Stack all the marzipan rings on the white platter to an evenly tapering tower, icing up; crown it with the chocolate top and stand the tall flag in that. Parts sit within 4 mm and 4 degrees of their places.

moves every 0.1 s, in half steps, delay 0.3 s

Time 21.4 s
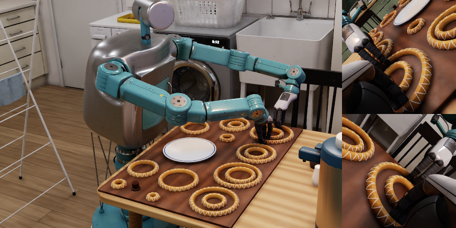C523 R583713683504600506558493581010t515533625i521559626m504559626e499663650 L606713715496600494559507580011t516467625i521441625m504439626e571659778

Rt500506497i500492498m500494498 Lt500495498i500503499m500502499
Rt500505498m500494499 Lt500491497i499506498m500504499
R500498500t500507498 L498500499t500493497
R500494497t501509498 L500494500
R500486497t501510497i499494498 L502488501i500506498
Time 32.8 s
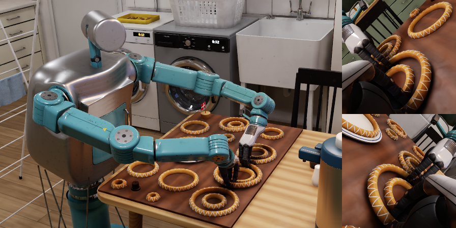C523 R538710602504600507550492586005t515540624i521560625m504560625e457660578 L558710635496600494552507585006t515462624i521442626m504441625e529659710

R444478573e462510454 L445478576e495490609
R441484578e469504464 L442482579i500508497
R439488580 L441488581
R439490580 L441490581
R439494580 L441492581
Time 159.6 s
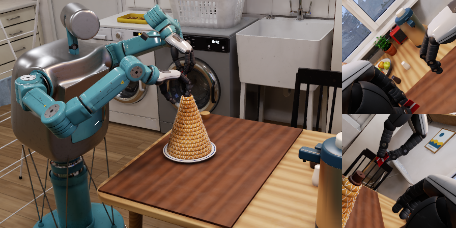C523 R500646638534592519580461545036t515521625i521572625m504573626e406645599 L506633667505600498415506552000t515460624i521448625m504449625e496617746

L500510500
L500510500
L500512500
L500512500
L503510500
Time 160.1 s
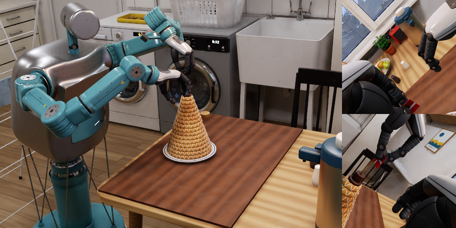C523 R500646638534592519580461545036t515521625i521572625m504573626e406645599 L506635667505600498415506553000t515460624i521448625m504449626e497618746

L503508500
L500506500
L500504500
L500502500
hold
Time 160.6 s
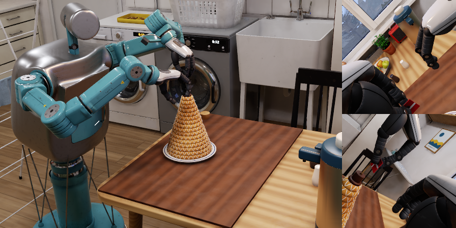C523 R500646638534592519580461545036t515521625i521572625m504573626e406645599 L506637667505600498415506552000t515460624i521448625m504449626e497620747

hold
Lt500495498i500503499m500502498
Lt500499500i500501500m500501500
Lt500501500i500499500m500499500
Lt500502500i500498500m500498500
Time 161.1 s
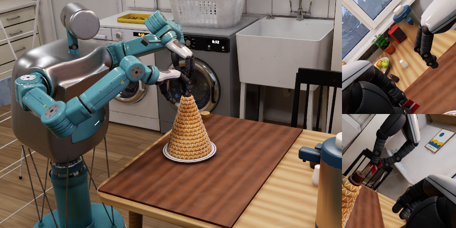C523 R500646638534592519580461545036t515521625i521572625m504573626e406645599 L506638667505600498415506552000t515460624i521448625m504449625e497620747

Lt500502500i500497500m500497500
Lt500503500i500497500m500497500
Lt500508500i500492500m500490500
Li500492500m500490500
Lt500505500i500493500
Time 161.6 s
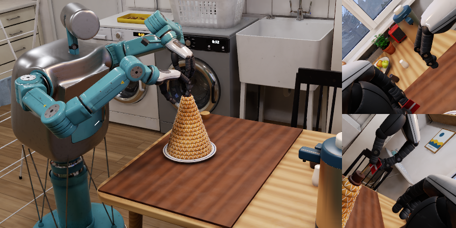C523 R500646638534592519580461545036t515521625i521572625m504573626e406645599 L506638667505600498415506552003t515463624i521445625m504446626e497620747

hold
hold
hold
R494500491 L500488500
R485500473 L500464500
R471500453 L509450522
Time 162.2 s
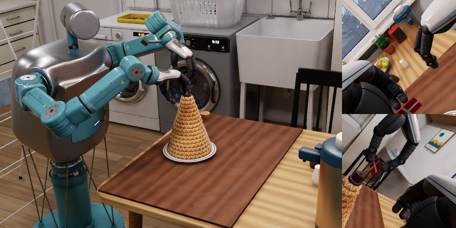C523 R500646638534592519580461545036t515521625i521572625m504573626e406645599 L506638667505600498415506553019t515470624i521436625m504436626e497620747

R458500433 L525452557e505480546
R454500428 L539468587e513492575
R459500431 L545484600e515508592
R466500442 L543496598
R473500457 L539502590
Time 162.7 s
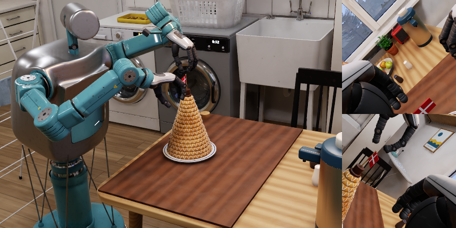C523 R493646626534592519580461545036t515521625i521572625m504573626e397647594 L510628675505600498415506552019t515470624i521436625m504436626e498616755

R483500472 L535504577
R494500488 L526504558
L516504535
L506502515
hold
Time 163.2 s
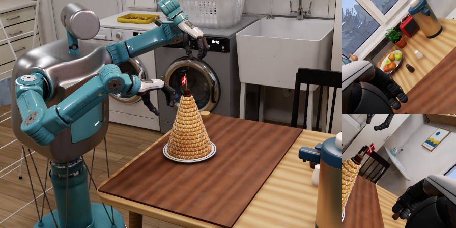C523 R486645614534592519580461545036t515521625i521572625m504573626e391648592 L520627699506600497415506553019t515470624i521436625m504436626e499621775

hold
R500500500
hold
hold
hold
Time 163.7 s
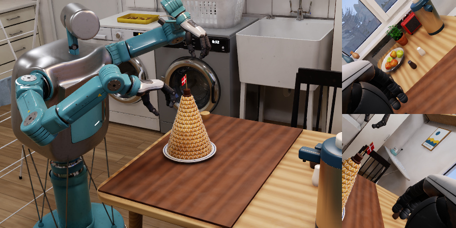C523 R486645614534592519580461545036t515521625i521572625m504573626e391647592 L521628702505600498415506553019t515470624i521436625m504436626e499621777

hold
hold
hold
hold
hold
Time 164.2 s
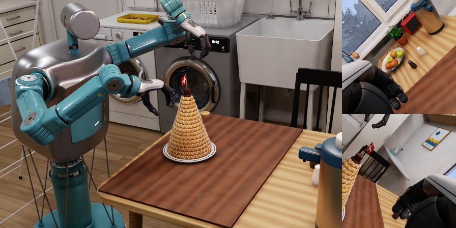C523 R486645614534592519580461545036t515521625i521572625m504573626e391647592 L521628702505600498415506552019t515470624i521436625m504436626e499621777

done
